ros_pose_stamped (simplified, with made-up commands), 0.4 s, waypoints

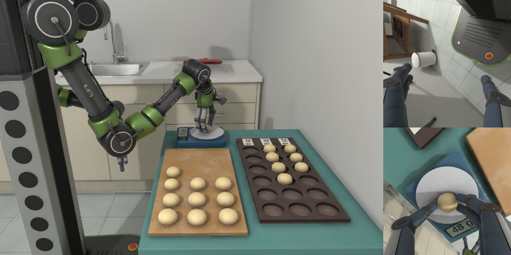R 500 47 908, 0 0 -100, -57 -82 0, 33, tips 0 -26 146, 12 24 147, -12 24 147. L 147 130 713, 16 -63 -76, -19 74 -65, 126, tips 0 75 145, 12 -74 147, -12 -74 147. Base. Camera 383 -1051 1351, 5 93 -38, 100 -6 -2
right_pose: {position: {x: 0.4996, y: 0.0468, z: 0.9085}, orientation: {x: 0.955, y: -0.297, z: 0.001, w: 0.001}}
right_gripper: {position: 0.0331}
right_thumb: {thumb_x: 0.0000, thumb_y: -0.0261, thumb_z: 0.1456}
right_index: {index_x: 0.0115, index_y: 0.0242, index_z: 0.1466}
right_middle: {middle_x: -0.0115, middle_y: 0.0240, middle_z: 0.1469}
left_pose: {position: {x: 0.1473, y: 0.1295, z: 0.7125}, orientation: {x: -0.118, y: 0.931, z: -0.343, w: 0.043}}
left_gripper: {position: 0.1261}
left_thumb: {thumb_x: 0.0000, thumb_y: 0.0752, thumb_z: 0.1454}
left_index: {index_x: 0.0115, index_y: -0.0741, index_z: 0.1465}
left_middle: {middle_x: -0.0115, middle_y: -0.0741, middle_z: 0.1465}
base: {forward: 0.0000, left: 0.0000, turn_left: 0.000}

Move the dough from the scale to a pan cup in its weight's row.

right_pose: {position: {x: 0.5019, y: 0.0446, z: 0.9167}, orientation: {x: 0.955, y: -0.297, z: 0.001, w: 0.001}}
right_gripper: {position: 0.0154}
right_thumb: {thumb_x: 0.0000, thumb_y: -0.0161, thumb_z: 0.1426}
right_index: {index_x: 0.0115, index_y: 0.0172, index_z: 0.1446}
right_middle: {middle_x: -0.0115, middle_y: 0.0159, middle_z: 0.1449}
left_pose: {position: {x: 0.1474, y: 0.1297, z: 0.7125}, orientation: {x: -0.119, y: 0.931, z: -0.343, w: 0.042}}
base: {forward: 0.0001, left: 0.0001, turn_left: 0.000}
